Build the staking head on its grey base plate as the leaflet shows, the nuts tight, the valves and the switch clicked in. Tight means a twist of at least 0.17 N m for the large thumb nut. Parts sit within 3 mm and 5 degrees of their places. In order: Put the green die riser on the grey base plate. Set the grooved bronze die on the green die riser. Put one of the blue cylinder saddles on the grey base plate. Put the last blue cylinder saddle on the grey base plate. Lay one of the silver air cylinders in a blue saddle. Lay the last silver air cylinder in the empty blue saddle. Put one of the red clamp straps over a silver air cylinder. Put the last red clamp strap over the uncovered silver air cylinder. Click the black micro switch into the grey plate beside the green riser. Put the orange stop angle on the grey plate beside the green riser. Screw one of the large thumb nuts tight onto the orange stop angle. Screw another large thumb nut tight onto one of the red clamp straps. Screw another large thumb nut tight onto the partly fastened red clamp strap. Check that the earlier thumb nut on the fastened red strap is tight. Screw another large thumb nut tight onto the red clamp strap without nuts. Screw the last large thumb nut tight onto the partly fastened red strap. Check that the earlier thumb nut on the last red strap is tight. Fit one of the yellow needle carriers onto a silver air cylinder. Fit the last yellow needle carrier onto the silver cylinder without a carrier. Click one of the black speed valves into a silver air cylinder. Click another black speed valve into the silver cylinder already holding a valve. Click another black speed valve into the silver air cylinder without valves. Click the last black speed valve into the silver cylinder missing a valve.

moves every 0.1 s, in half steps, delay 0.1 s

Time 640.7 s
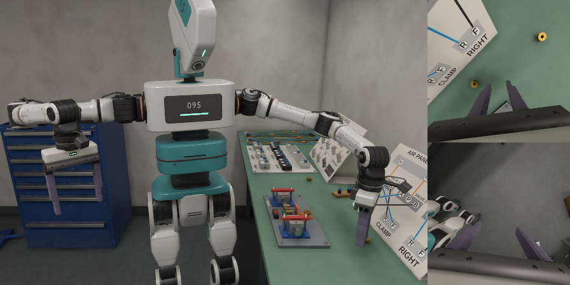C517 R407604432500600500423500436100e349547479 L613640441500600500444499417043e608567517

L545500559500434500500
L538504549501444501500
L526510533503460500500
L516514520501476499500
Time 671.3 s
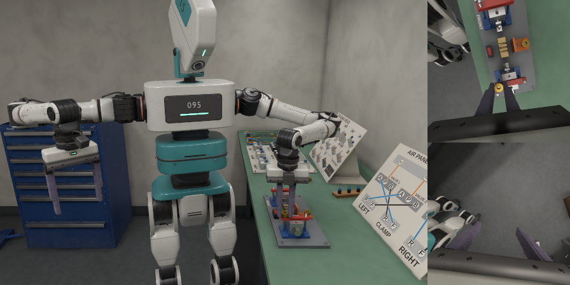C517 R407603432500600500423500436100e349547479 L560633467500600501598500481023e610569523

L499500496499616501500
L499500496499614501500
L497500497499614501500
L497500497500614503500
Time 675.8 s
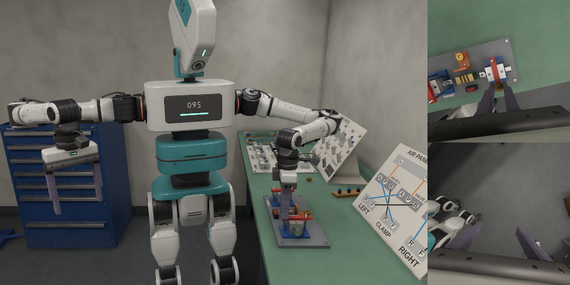C517 R407603432500600500423500436100e349547479 L560634467500600500483500401023e610566522

L500500497500598500500
L500500497500602500500
L500500497500602500500
L500500497500602500500
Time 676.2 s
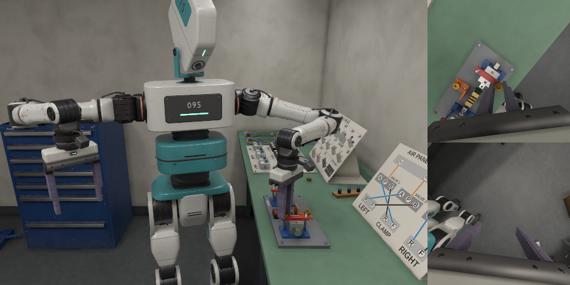C517 R407603432500600500423500436100e349547479 L560634467500600500422500438023e610565522

L500500497500604500500e502488496
L499500496500604500500
L499500496500602500500
L499500496499592501500
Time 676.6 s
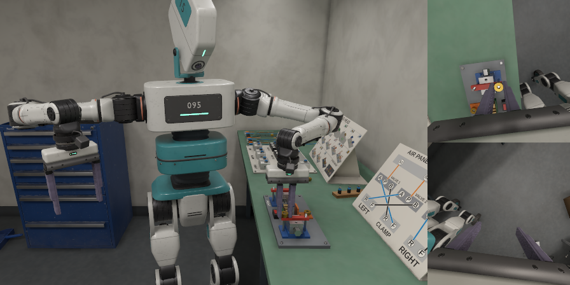C517 R407603432500600500423500436100e349547479 L560634467500600500400500510023e611564522

L499500496499578501500
L499500496499546501500
L497500497499516501500
hold
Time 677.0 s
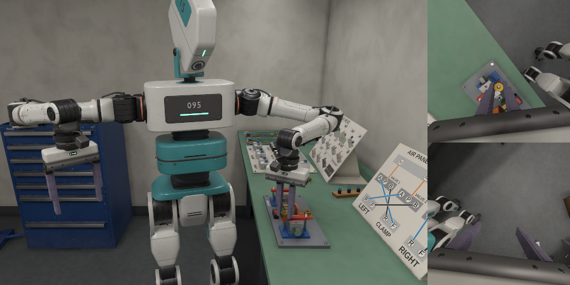C517 R407603432500600500423500436100e349547479 L560634467500600500415500552023e611563522

hold
L497500497499502501510
L497500497499502501509
hold
hold
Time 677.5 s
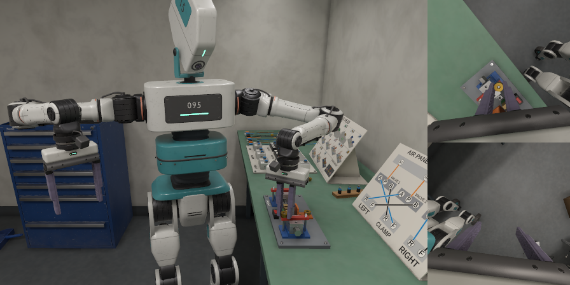C517 R407603432500600500423500436100e349547479 L560634467500600500415500553023e611563522

hold
hold
hold
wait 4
L500482500
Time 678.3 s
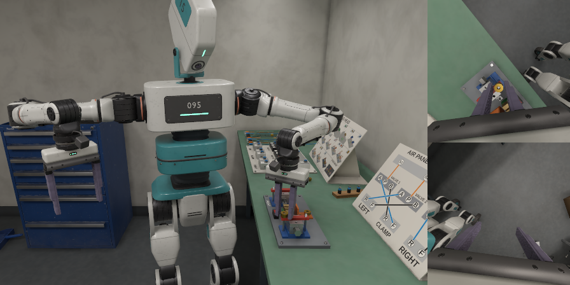C517 R407603432500600500423500436100e349547479 L560634466499600500416500554032e611563522

L504464496499498499500
L521458472494488497500
L540460446489478494510
L555482424485470492500
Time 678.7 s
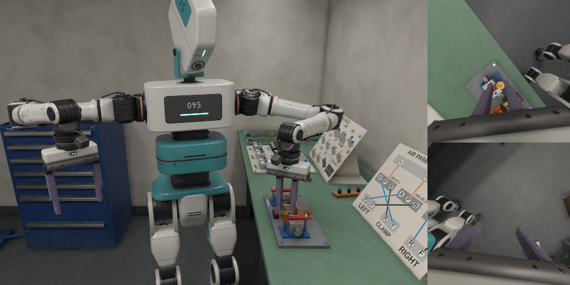C517 R407603432500600500423500436100e349547479 L562627464501600498414502550032e611561522

L564504410480464494500
L568516406479462495500
L571518406478464494500
L570518405476464495500
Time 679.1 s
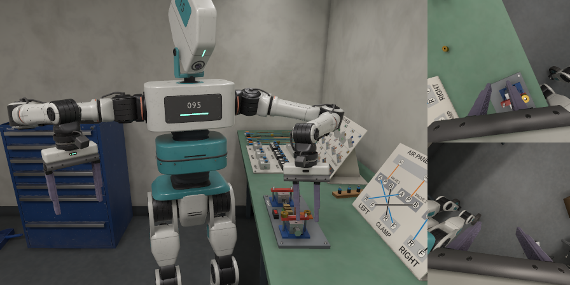C517 R407603432500600500423500436100e349547479 L575626445507599486404511526042e610561519

L570518405475462496500
L570520405473464498500
L570520405473464501500e488510476
L568518406473464501500
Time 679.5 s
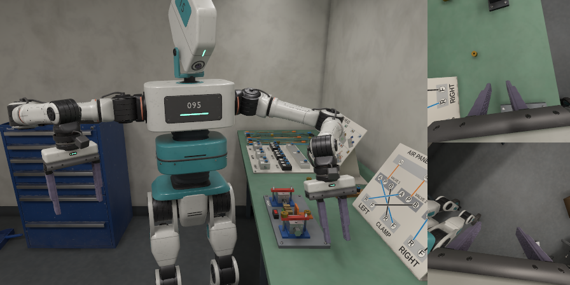C517 R407603432500600500423500436100e349547479 L590630425516595472401515496042e608565513

L568516406472466502500
L567518407470468503500
L565518412472468505500
L555520424476474503500
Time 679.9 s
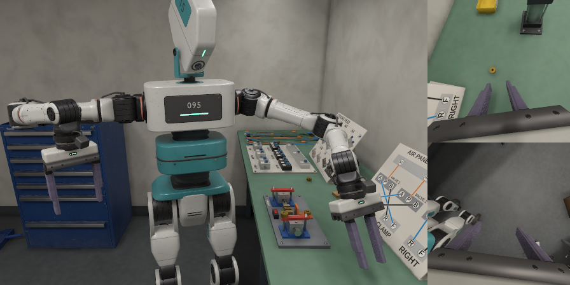C517 R407603432500600500423500436100e349547479 L605634404523588459406509468042e603568506

L543522441480480502500
L527522461486486502500
L513518479
L506512492496498498500
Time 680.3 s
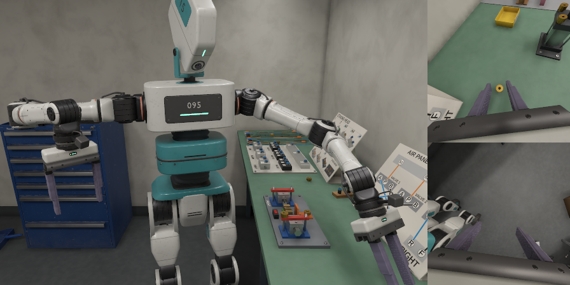C517 R407604432500600500423500436100e349547479 L615639391527583451412501452042e598572499

hold
hold
hold
hold
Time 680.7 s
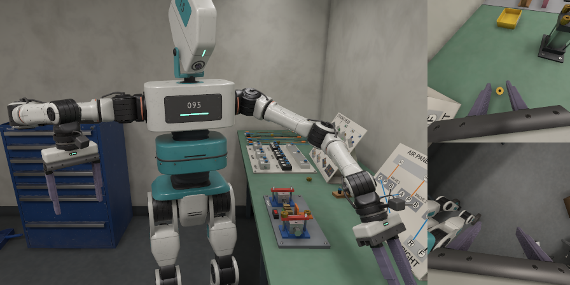C517 R407603432500600500423500436100e349547479 L616640390528582450413500451042e597573498

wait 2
L500512500
L500524500
L500536500
L500540500
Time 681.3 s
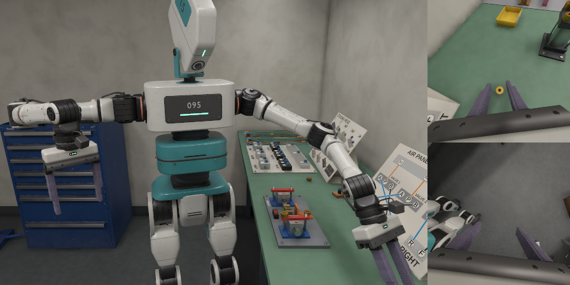C517 R407603432500600500423500436100e349547479 L616643390528582450413500451042e597574498

L500534500
L501522501
L500510500
hold
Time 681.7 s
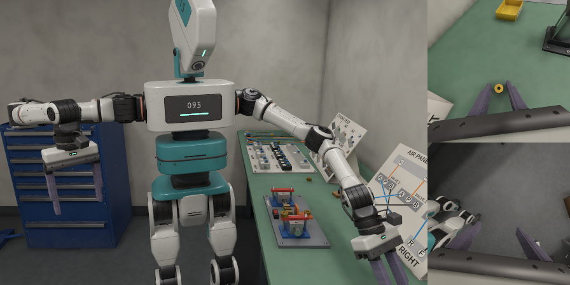C517 R407603432500600500423500436100e349547479 L616650390528582450413500451042e595577497

hold
L500500500500500500470
hold
hold
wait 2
